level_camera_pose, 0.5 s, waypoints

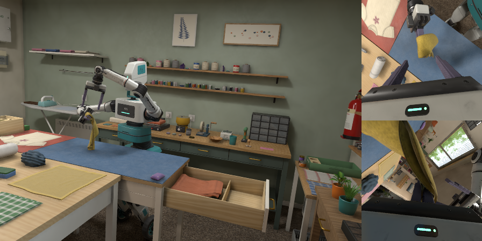R -625 342 1777, 45 -6 -89, 48 -82 30, 5. L -608 256 1771, -24 97 4, 88 20 42, 95. Base. Camera 724, 1 17 98, 100 -8 0
R344586694545494411548418530005 L348564693476597504588520542095 B500500500

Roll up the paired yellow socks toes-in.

R346585694546491412520404521000
